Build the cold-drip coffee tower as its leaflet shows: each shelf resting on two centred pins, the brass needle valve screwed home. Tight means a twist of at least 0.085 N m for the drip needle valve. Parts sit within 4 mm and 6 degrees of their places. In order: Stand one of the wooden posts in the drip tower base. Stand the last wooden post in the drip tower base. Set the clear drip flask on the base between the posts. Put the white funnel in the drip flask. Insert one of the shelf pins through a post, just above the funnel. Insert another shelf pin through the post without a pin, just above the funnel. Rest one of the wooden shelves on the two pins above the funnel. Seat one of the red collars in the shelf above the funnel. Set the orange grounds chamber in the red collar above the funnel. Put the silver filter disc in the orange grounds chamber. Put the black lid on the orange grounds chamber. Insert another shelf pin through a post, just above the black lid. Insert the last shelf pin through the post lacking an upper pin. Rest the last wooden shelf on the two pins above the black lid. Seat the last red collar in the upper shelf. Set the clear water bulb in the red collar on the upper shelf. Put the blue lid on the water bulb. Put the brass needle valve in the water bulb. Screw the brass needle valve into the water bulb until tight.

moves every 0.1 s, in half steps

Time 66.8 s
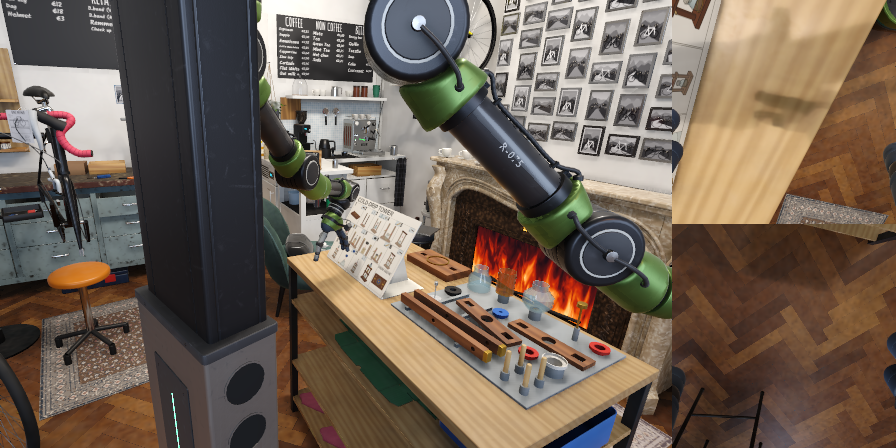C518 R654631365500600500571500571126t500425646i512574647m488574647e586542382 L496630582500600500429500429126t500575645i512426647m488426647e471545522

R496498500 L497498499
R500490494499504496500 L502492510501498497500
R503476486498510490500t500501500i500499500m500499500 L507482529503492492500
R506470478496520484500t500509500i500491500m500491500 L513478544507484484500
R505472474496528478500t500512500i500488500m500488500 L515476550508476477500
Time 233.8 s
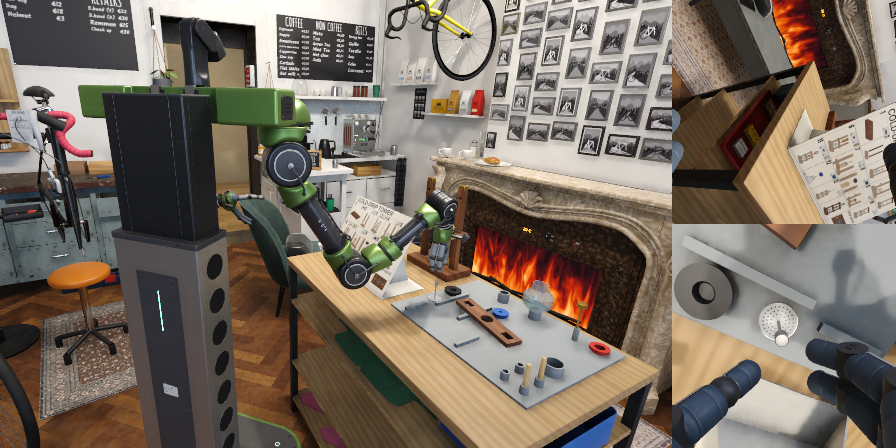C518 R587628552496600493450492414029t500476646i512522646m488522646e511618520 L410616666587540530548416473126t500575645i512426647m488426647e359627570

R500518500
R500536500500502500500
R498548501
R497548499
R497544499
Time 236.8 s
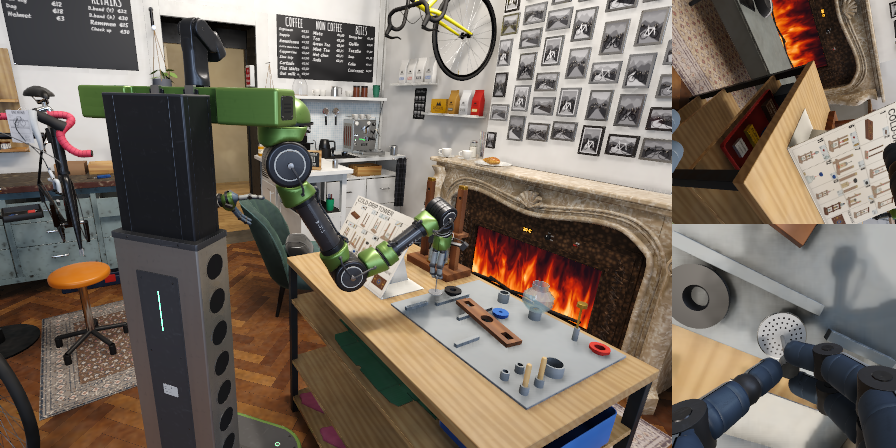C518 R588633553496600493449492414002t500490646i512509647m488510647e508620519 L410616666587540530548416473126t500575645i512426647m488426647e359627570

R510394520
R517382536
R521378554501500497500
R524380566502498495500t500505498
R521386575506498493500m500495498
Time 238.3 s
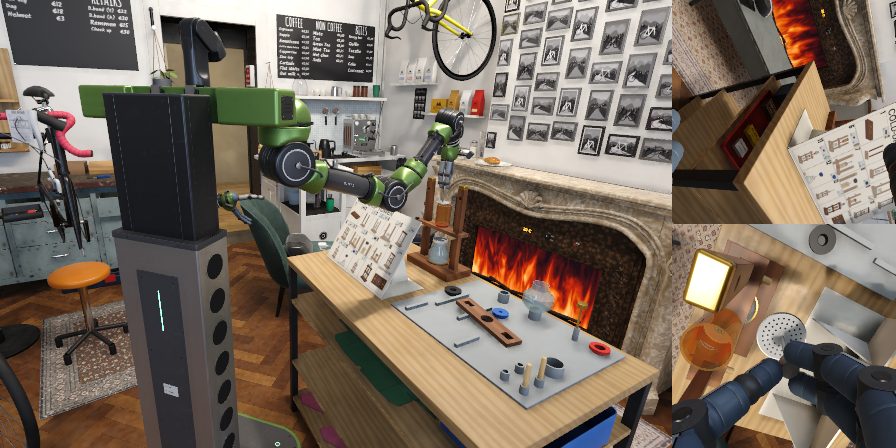C518 R601567605493600493448490415001t500491645i512509647m488510647e540568555 L410616666587540530548416473126t500575645i512426647m488426647e359627570

R539474616
R538508595
R531534567
R518544536
R508538516
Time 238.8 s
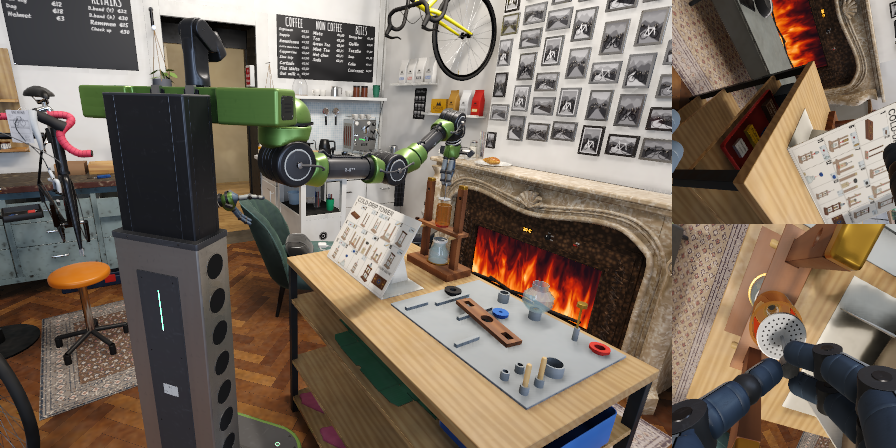C518 R607570622493599492448490415001t500491645i512509647m488510647e540549563 L410616666587540530548416473126t500575645i512426647m488426647e359627570

R503524503
hold
hold
hold
hold
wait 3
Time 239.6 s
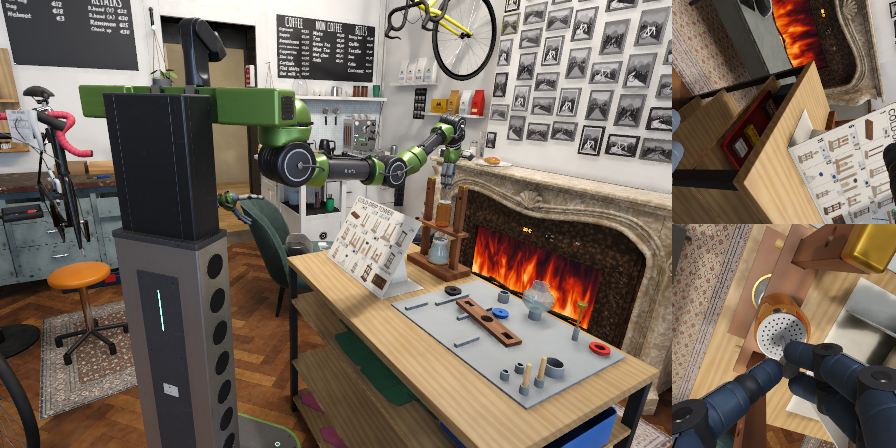C518 R608573623494600493448491415001t500491645i512509647m488510647e539551563 L410616666587540530548416473126t500575645i512426647m488426647e359627570

R494498496
hold
hold
hold
R497502499
R497508497
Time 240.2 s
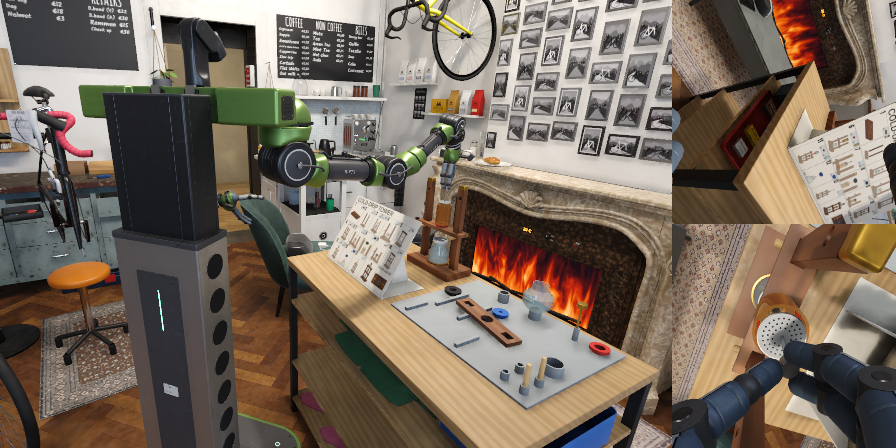C518 R608573622494600493448491415001t500491645i512509647m488510647e539551563 L410616666587540530548416473126t500575645i512426647m488426647e359627570

R497512497
R497514497
R497516499
R497518497
R497522497
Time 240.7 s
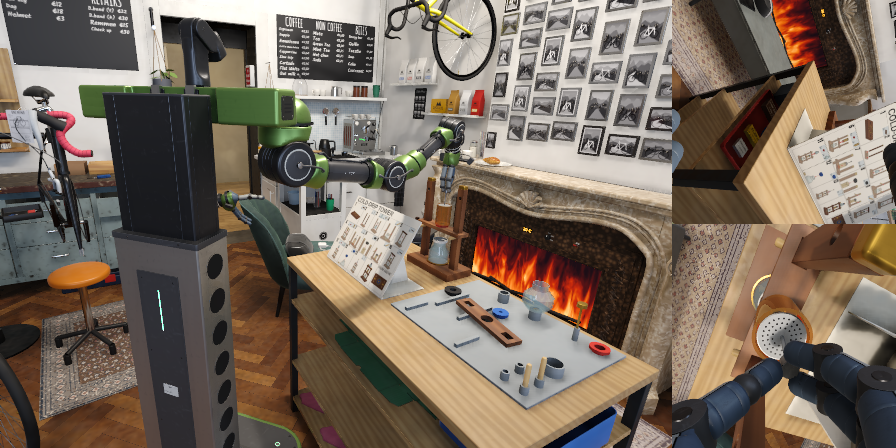C518 R608576622494600493448491415001t500491645i512509647m488510647e539554563 L410616666587540530548416473126t500575645i512426647m488426647e359627570

R497528497
R497532497
R495532498
R495532498502500499500
R495532498
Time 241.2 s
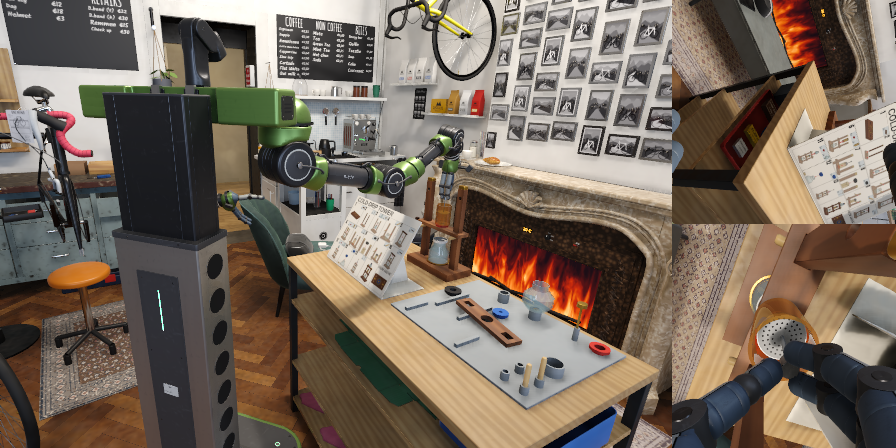C518 R608584622494600493448491415001t500491645i512509647m488510647e538559562 L410616666587540530548416473126t500575645i512426647m488426647e359627570

R497532497
R497532497
R497526497502500499500
R497520497
hold
